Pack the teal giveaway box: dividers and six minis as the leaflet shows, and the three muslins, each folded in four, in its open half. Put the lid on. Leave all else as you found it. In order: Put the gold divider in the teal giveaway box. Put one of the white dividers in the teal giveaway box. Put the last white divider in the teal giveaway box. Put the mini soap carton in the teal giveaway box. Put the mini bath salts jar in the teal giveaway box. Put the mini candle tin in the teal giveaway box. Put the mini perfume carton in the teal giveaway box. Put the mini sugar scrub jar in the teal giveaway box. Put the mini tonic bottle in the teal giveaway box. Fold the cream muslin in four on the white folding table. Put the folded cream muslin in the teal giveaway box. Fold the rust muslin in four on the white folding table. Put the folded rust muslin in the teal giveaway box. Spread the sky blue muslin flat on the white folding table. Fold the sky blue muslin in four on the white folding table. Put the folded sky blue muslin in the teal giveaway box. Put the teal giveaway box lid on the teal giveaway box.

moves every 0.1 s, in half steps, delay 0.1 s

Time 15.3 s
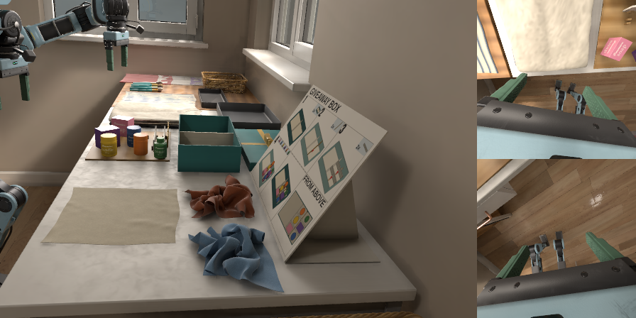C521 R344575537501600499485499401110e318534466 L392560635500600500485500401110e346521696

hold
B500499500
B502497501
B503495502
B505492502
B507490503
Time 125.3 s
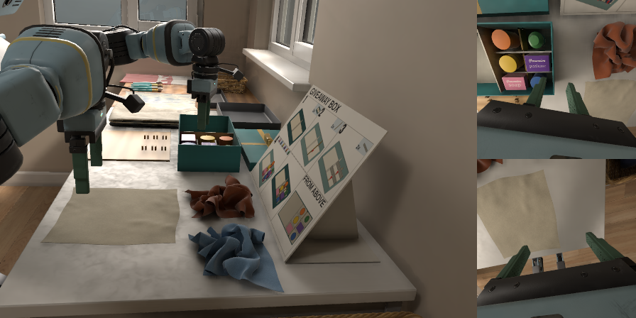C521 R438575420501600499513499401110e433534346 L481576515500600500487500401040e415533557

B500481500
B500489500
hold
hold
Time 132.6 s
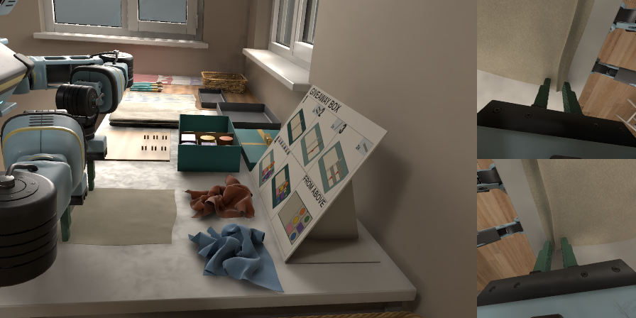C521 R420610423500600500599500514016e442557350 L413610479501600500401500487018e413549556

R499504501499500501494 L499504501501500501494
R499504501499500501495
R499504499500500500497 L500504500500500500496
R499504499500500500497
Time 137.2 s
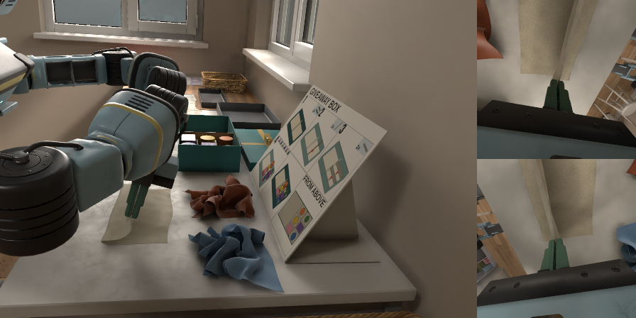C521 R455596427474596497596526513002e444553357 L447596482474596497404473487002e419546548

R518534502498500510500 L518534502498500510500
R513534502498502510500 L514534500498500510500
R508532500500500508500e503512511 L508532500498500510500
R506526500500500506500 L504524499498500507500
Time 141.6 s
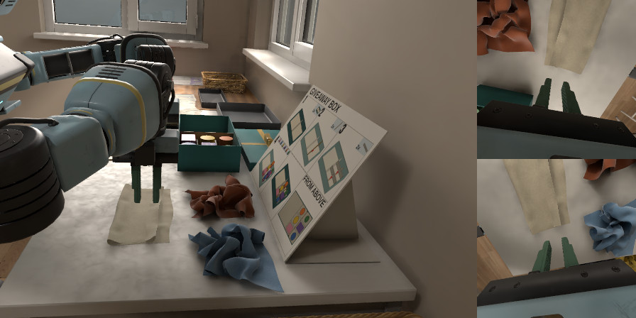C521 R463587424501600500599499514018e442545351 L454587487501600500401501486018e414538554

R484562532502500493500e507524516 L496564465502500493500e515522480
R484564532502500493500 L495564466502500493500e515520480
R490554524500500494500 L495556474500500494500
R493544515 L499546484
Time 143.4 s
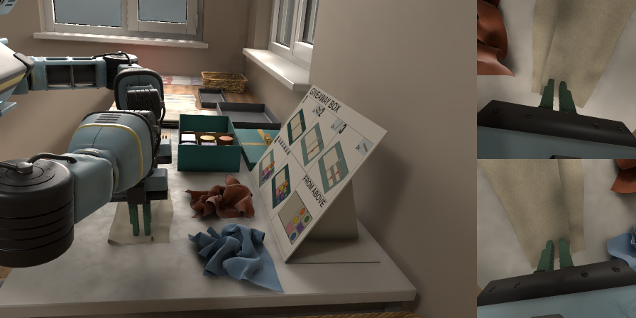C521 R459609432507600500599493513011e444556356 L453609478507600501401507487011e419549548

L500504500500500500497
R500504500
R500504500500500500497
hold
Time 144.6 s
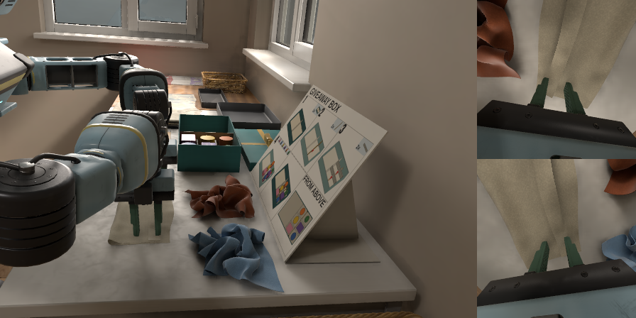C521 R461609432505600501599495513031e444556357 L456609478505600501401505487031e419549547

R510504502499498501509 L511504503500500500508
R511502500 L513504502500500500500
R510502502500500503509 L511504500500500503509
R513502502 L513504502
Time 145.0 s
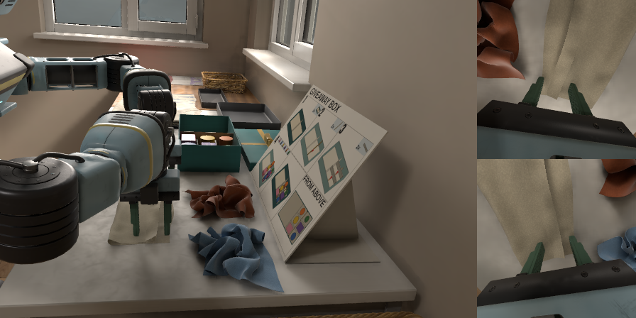C521 R464609433503600500599497514049e444556358 L458609478503600501401503487048e420549547

R510502502500500500509 L507504502499500501509
L504504501500500500500
hold
hold
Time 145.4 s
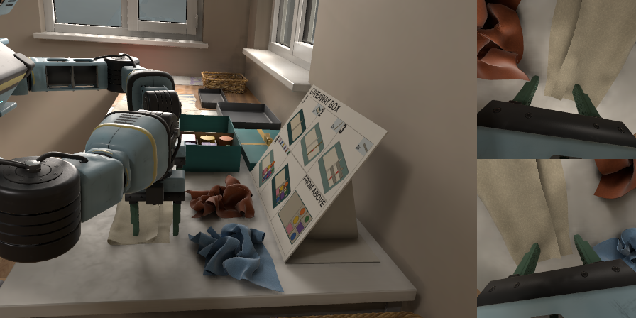C521 R466609433502600500599498514067e445556359 L460609479502600500401502487066e420550546

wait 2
R500500500 L500500500
R499494499 L499496501
R499488499 L497488500
R496482499500500500494 L496482501500500500494
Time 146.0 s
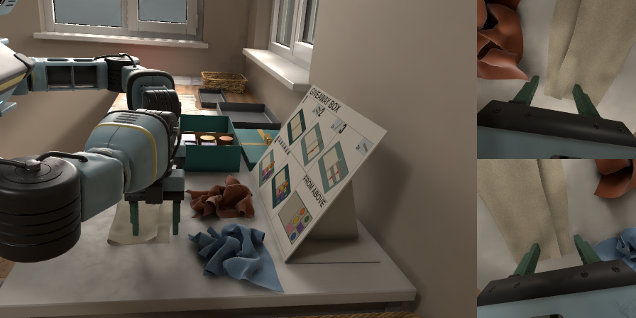C521 R465609433502600500599498514067e445556359 L460609479502600501401502487066e420549546

R492484497 L492486500
R487492498500500500494 L487492498500500500494e497488506
R484496498e499492493 L484496498
R483498497500500500494 L483496497500500500494
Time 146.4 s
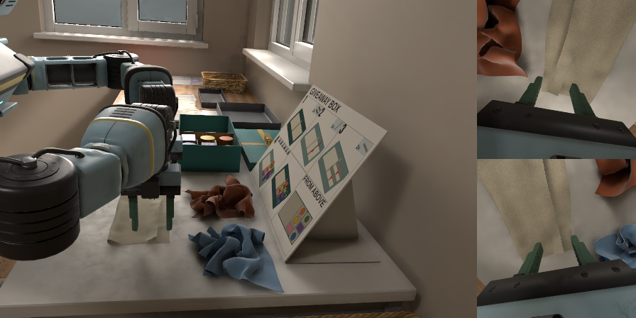C521 R463606433502600500599498514056e444555358 L458606478502600501401502487054e420548547

R483498497 L483498497
R482500498500500500494 L483500497500500500494
R486502500 L486504500
R492508500500500500494 L492508500500500500494
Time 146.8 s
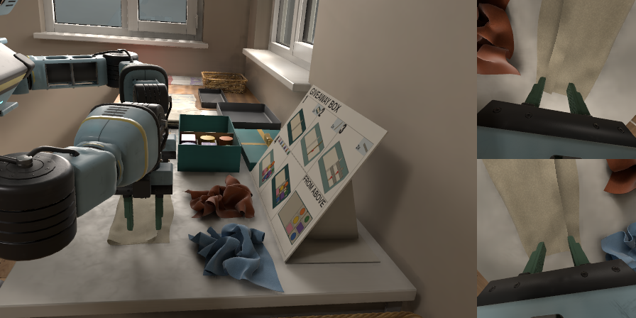C521 R460606432502600500599498513044e444554357 L454606478502600501401502487042e419547547

R497514500 L496514499
R500516500501500501494 L499516499500500500494
R500516500 L500514500
R500512500500500500494 L501512501500500500494
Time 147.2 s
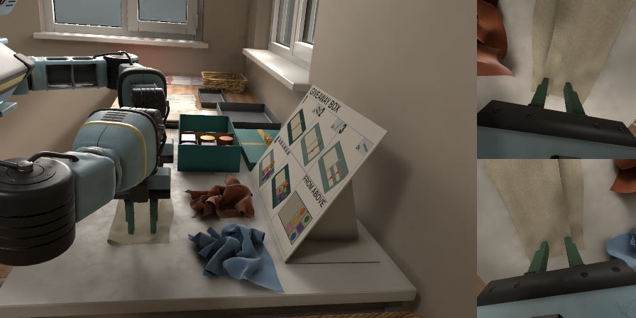C521 R459609432502600501599498513032e444556356 L453609478502600501401502487030e419548548

R500508500 L500508500
R500506500500500500494 L499506501500500500494
hold
R500506500500500500494 L501506501500500500494
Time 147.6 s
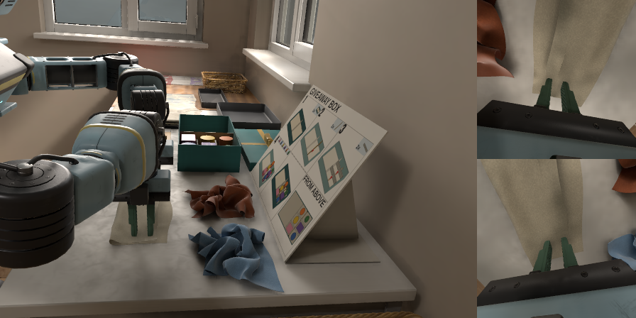C521 R459609432502600501599498513020e444556356 L453609478502600500401502487019e419549548

hold
R499506499500500500497 L500506500500500500497
hold
hold
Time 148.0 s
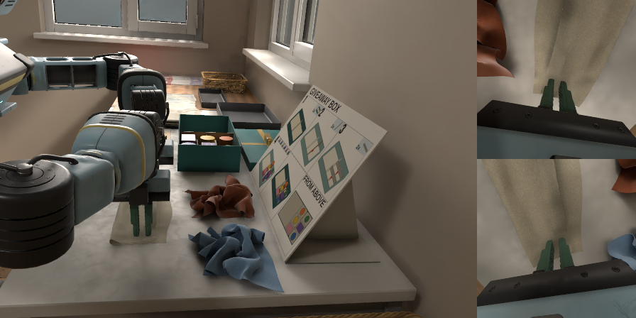C521 R459609432503600501599497513012e444556356 L453609478503600500401503487011e419549548

R503506500 L501506501
R506506500500500503508 L506506503500500500509
R508506500 L508508503
R508506500499500501508 L510508502500500503507
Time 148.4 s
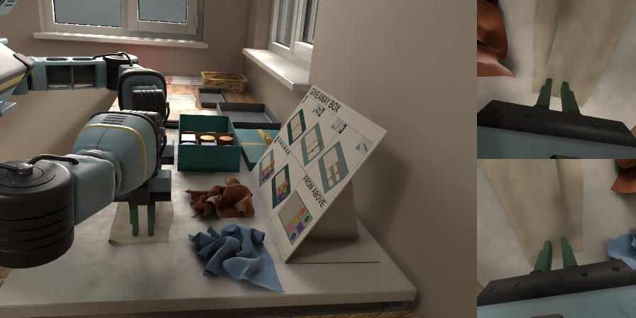C521 R460609432502600501599498513020e444557356 L454609478503600500401503487020e419549548

R508506500 L510508502
R508506500500500500507 L507506502500500500507
hold
hold
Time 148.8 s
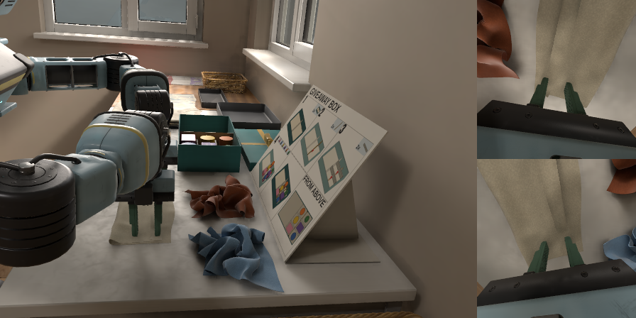C521 R461609432502600501599498513033e444556357 L455609478502600500401502487033e419549547

R503506500
hold
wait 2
R504506501 L506508500
R508506500499500501507 L510508502501500501507
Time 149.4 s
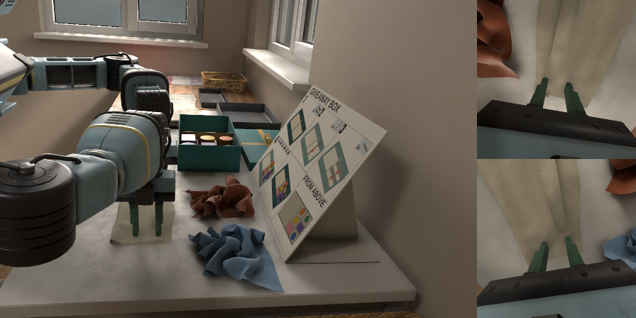C521 R461609432502600501599498513033e444557357 L456609478502600500401502487033e419549547

R510506502 L510508502
R510506502501500501508 L508506503499500501508
R510506502 L510506502
R510506499500500500508 L510506502500500500507
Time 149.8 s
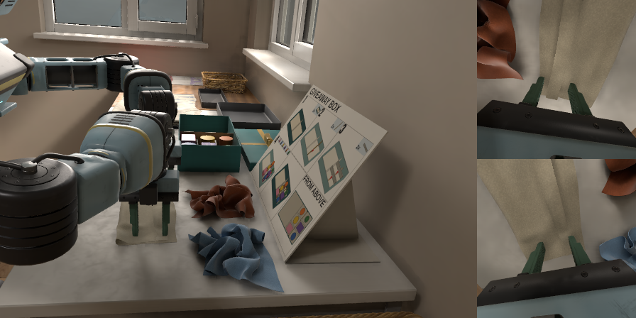C521 R463609433501600501599499513047e444557358 L457609478501600500401501487048e420549547

R511506500499500501500 L510506502
R511506500499500501507 L510506502500500500507
R510506502 L510506502
R508506500500500500508 L507506502501500499507
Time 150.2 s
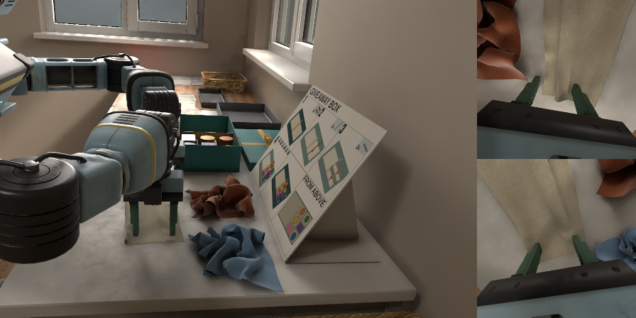C521 R465609433501600500599499514061e444557359 L459609479500600500401500487062e420550546

L507506502501500499500
hold
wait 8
R503502500 L501502501
R503496500 L501496501
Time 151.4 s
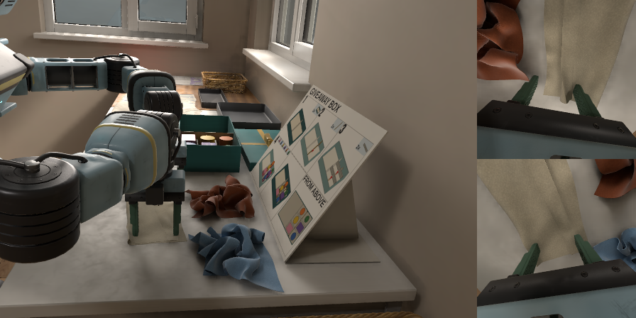C521 R465609433501600500599499514069e445557359 L460609479500600500401500486069e420550545

R501484499 L501486501
R499474499501500501495 L499474499500500500496
R496474499501500501496 L492472497
R492480497499498501494 L485478495500498500494
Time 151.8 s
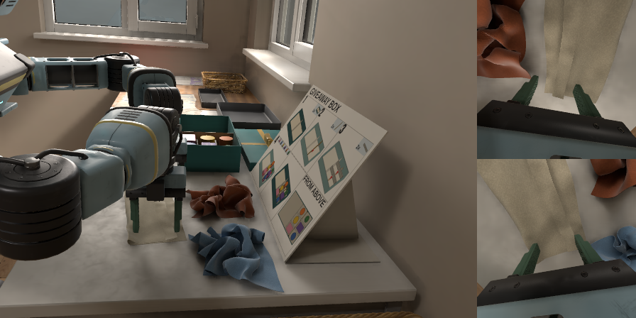C521 R466606433501600501599499513066e445555359 L460607479501600500401501486066e420548546

R485488495499496501500e499486493 L473488495500494500500e494486508
R477496494500494500494 L462496492500494500494
R473500492500492500500 L455500491500494500500
R473502492499492501494 L455502491500492500494
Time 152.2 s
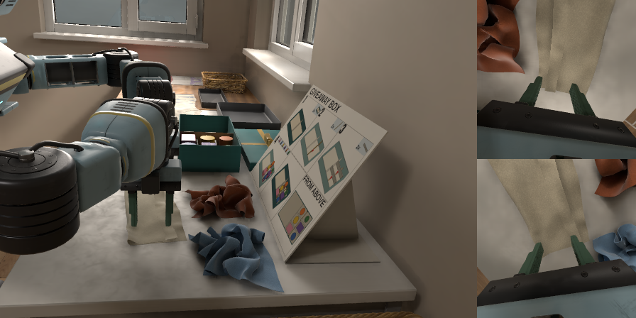C521 R463604432500600500599500516054e444553357 L455603478501600500401501483054e419546547

R475500494499492501500 L456502492500492500500
R476500492500494500494 L458500491499494501494
R476500492501494501500 L458500491499494501500
R477504494500492503494 L461504491501492501494
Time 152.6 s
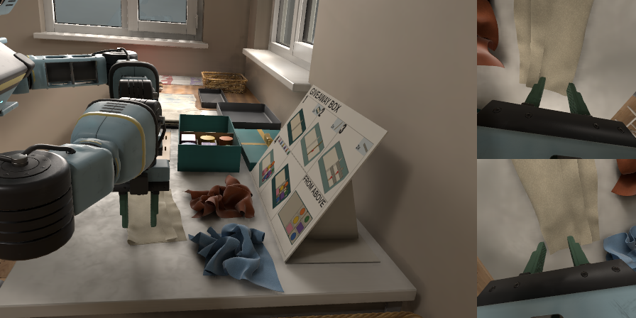C521 R457604430500600500598500522042e444553355 L445604476501600500402501478042e418546549

R485510495 L472512494
R492518497500498500494 L486518497500498500494e500502500
R497524500 L496522499
R500524500 L499524501
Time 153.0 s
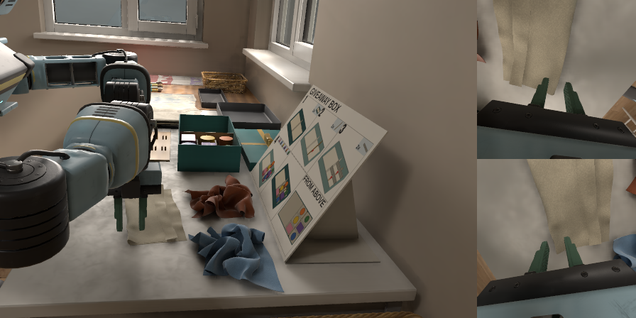C521 R454606429499600500597501525030e443555353 L439606474501600500403501475030e418547549

R500520500 L500522500
R500514500 L500514500
R500508500 L500508500
R500508500 L500508500
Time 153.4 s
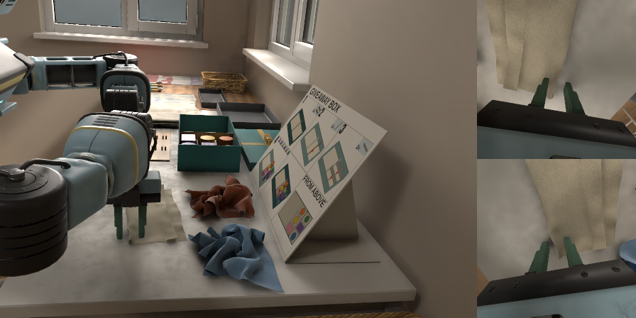C521 R454609429499600500597500525030e443557353 L439609474501600500403501474030e418549549

hold
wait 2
R500508500499500501497 L500510500500500503497
hold
R500508500500500503497 L497510500500502503497
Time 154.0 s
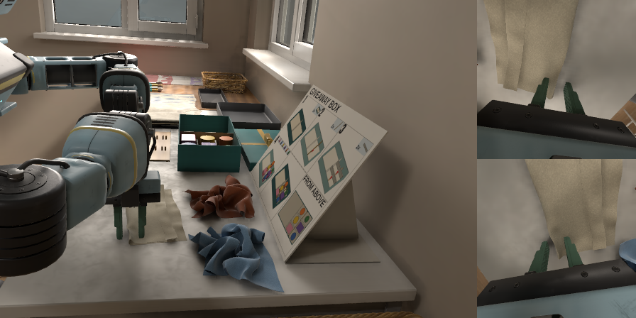C521 R454610429500600500597500525028e443557353 L439609474501600501403502474028e418549549

L497510500
R499508499500500503497 L497510500499500501497
hold
R497508500499500501497 L497510500500500503497
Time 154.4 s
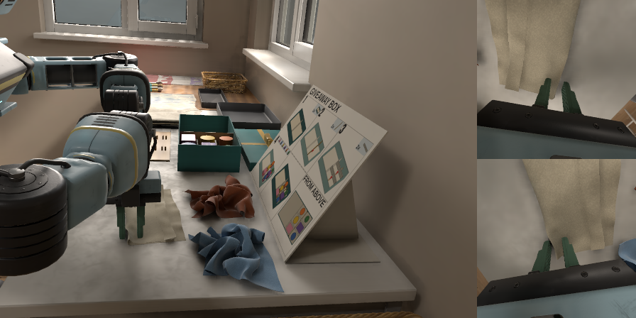C521 R454610429500600500597500525022e443557353 L439609474502600501403502475022e418549549

hold
R499508499500500503497 L497510500500500503497
hold
R499508499500500503497 L497510500499500504497
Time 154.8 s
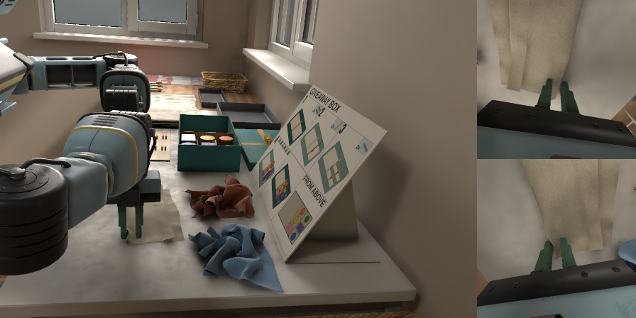C521 R454610429500600500597500525017e443557354 L439609474502600501403502474017e418549549

hold
R499508499500500503497 L497510500500500503497
hold
R499508499499500501497 L497510500499500501497
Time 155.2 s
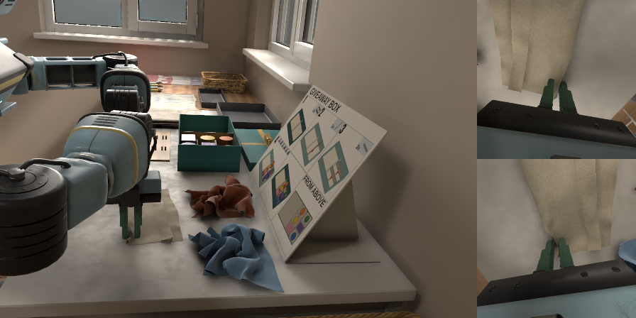C521 R454610429500600500597500525012e443557353 L439609474501600500403501474012e418549549

hold
R500508500500500500497 L497510500500500503497
hold
R500508500501500501497
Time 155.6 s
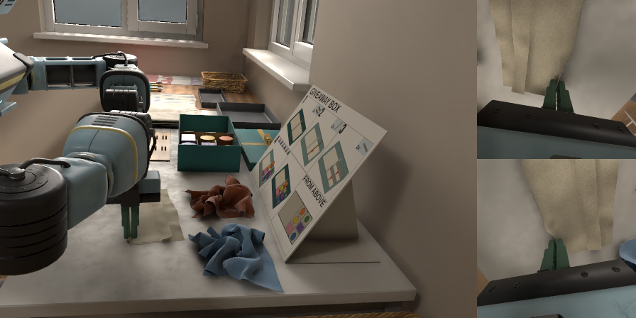C521 R454610429500600500597500525002e443557354 L439609474501600500403501474004e418549549

hold
hold
R501510499499500501507
hold
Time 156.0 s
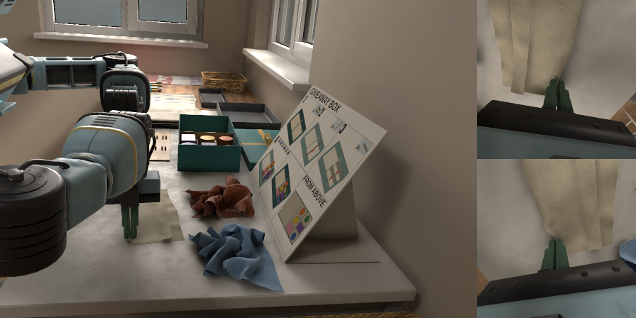C521 R453610429500600500597500525002e443557353 L439609474501600500403501474004e418549549

hold
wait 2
R501504499 L499506501
R501500499 L500500500
R501490499 L501490501500500500500
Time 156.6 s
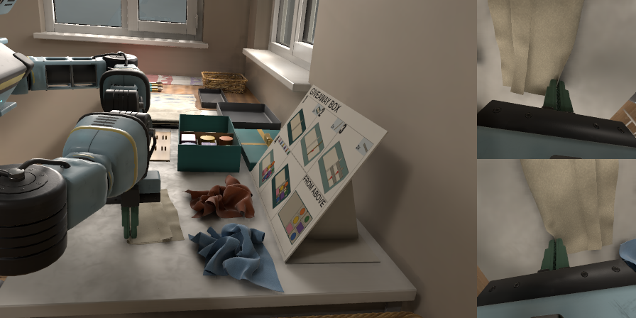C521 R453610429500600500597500525002e443557354 L439609474501600500403501474003e418549549

R500476500 L501478501500500500497
R500468500 L500468500
R500464500e501476499 L503464500
R494462500499504501500e503474503 L504462501500504500507
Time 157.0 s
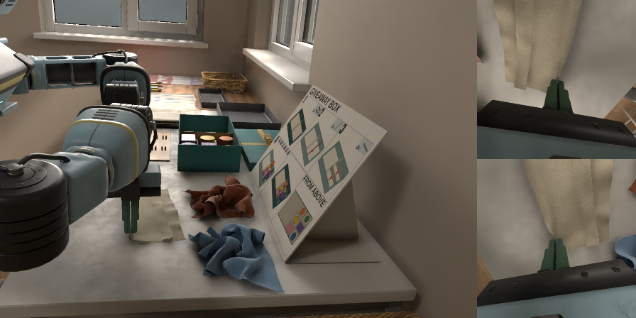C521 R454605429500600500597501525002e443555353 L439605474501600500403501474001e418547549

R489456500499506501500e501474501 L507456504500506500500
R486452500500508500500 L507452507500508500500
R484450501500508500500 L507450507500510500500
R483452500500508500500 L504452504500510500500e496472501
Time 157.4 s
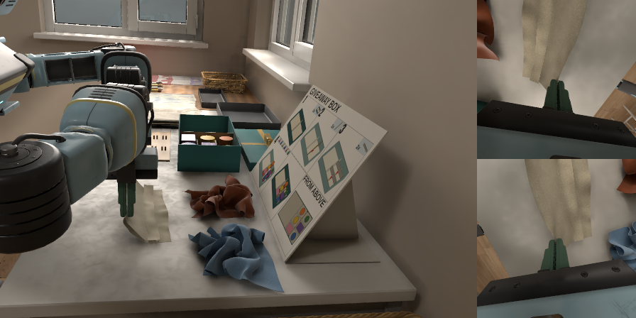C521 R452596429499600499598501521002e443549354 L440596475501600500402501478002e418542549

R480452500500508500500 L497452503500508500500e494470503
R476452498 L489452500e494470503
R472454497500502500500 L480454500501502501500
R470456495500502500500 L475456497501504501500
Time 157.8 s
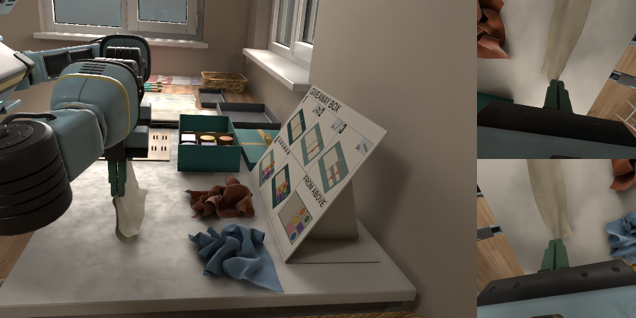C521 R447586429500600500599500516002e443544354 L440586476501600500401501484002e416536550

R470458495499504501500 L473458495
R472458497 L475460497500502500500
R473462498500502500500 L477462497499502501500
R482472498e496470496 L482472498
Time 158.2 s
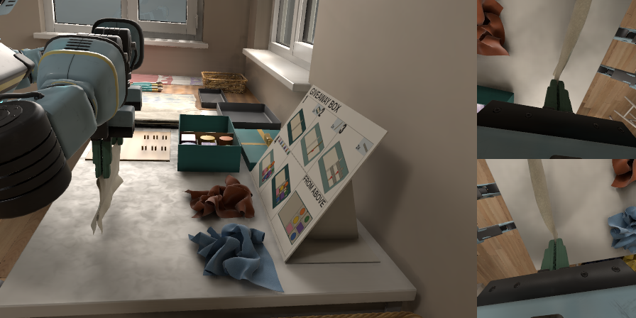C521 R441576428499600499599501514002e443539354 L434576475501600501401501486002e415531550

R489484497e493474496 L489482500
R494492500e496484496
L500498500
R500500500
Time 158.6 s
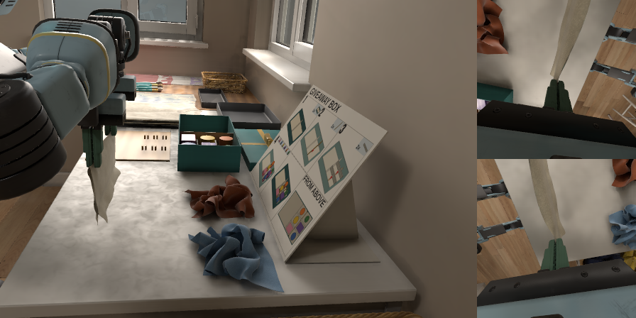C521 R438572428500600500599500513002e441534353 L431572475500600500401500486002e415529550

hold
hold
hold
hold
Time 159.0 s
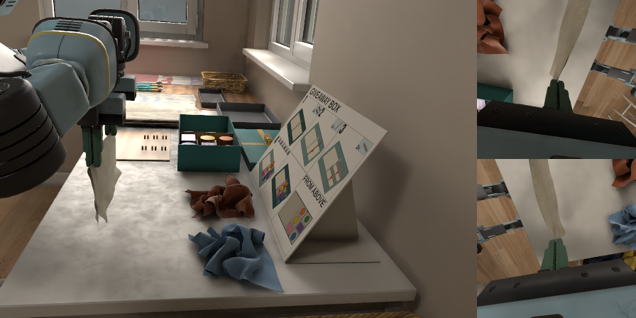C521 R438572428500600500599500513002e441534353 L432572475500600500401500486002e415529550

hold
hold
hold
hold
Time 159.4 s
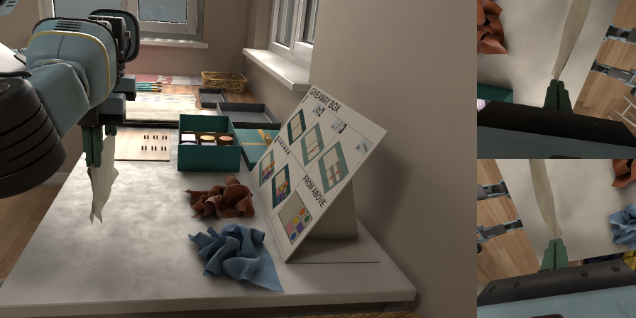C521 R438572428500600500599500513002e441534353 L432572475500600500401500486002e415529550

hold
hold
hold
hold
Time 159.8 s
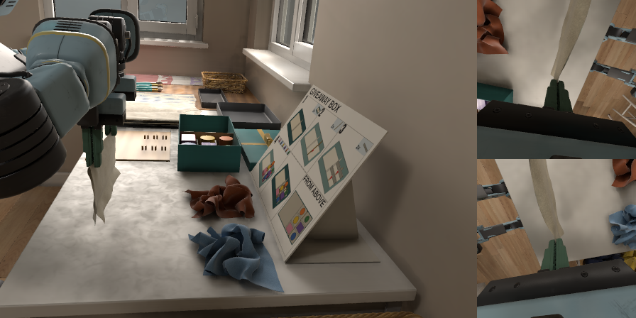C521 R438572428500600500599500513002e441534353 L432572475500600500401500486002e415529550

hold
hold
hold
hold
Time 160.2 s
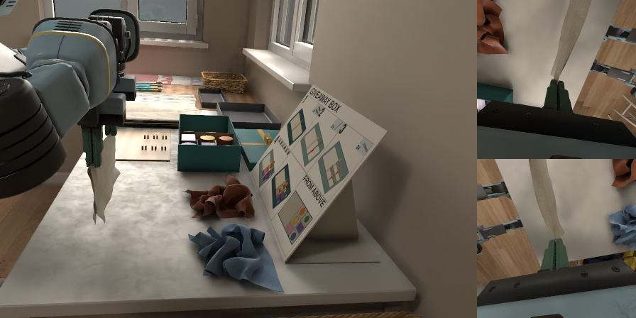C521 R438572428500600500599500513002e441534353 L432572475500600500401500486002e415529550

R510500502 L508500500
R521500502 L521500502
R540502504 L541500505500502500500
R555502508 L555500508e504500493
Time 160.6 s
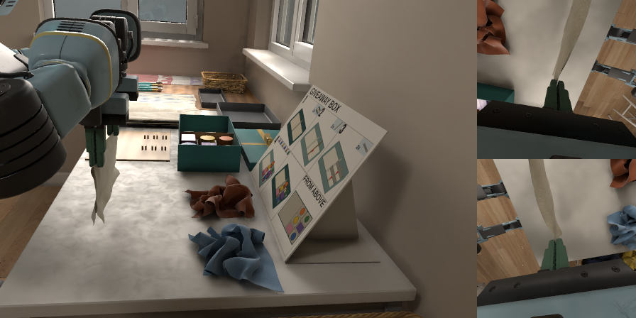C521 R440572428500600500599500514002e442534353 L434572475500600500401500486002e415530549

R565502510 L563502508
R566502508501500499500 L566502508
R565506507 L565506507
R561510508 L562508507
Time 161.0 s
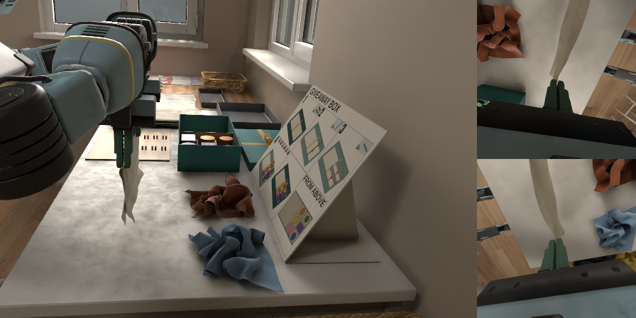C521 R453572430499600500599501514002e443536356 L446572477500600500401500487002e417531547

R558514508 L558514508
R551518507 L552518508500500497500
R535522505500502497500e503502509 L535522505
R517524503501502496500 L516524502501500496500
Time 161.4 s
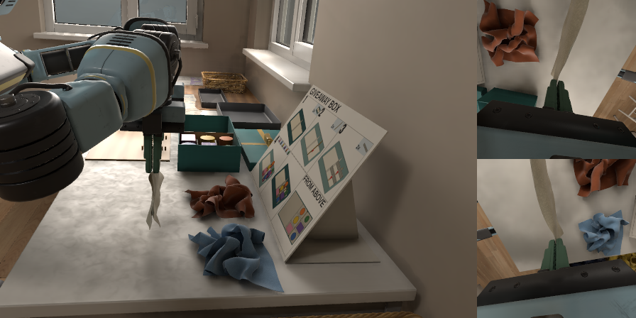C521 R464574431499600500599501514002e444538360 L458574478500600500401500487002e419533544

R499524501502500493500 L499526499502500493500e498504507
R486530497500500494500 L487528498502500493500e496502513
R477530497502500493500 L476530498500500494500
R472530497502500493500 L472530497500500492500
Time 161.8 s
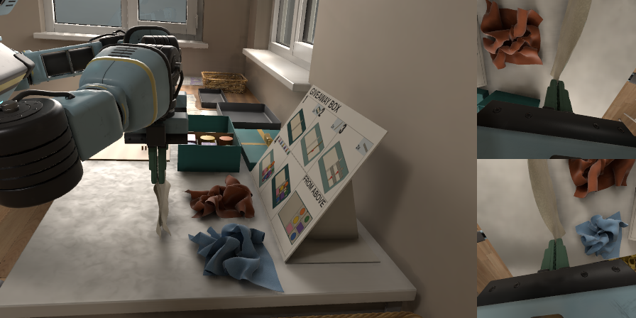C521 R466581432503600501599497513002e444540359 L460581478504600501401504487002e419535545

R469530497502500493500 L469532497500500492500
R468532495500500492500 L468532495502500493500
R469532494500500492500 L469532497502500493500
R469530497502500493500 L469530497500500492500
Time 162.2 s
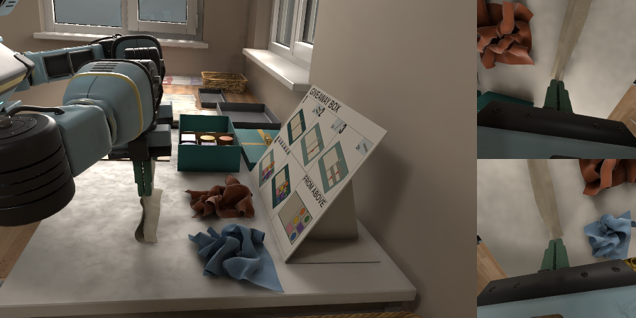C521 R460587431509600501599490513002e443543355 L453587478510599502401510487002e418537548

R469530497502500493500 L469530497500500492500
R469530497500500492500 L468530495502500493500
R468530495500500492500 L468530495502500493500
R468530495502500493500 L468530495502500493500
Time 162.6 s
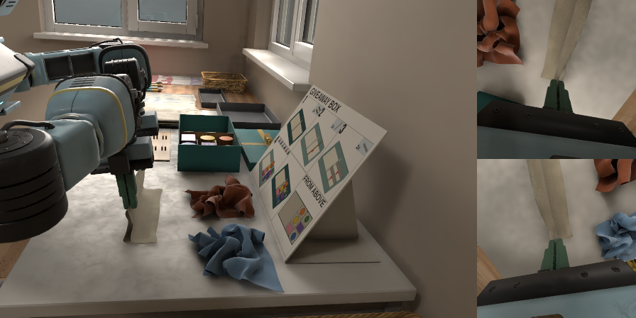C521 R453594430516599502598484513002e443546352 L447594477516599502402516487002e417540550

R469528497502500493500e497506494 L469528497500500492500
R469528497500500492500 L469528497500500492500
R469526497500500492500 L469526497502500493500
R469526497502500493500 L469526497502500493500
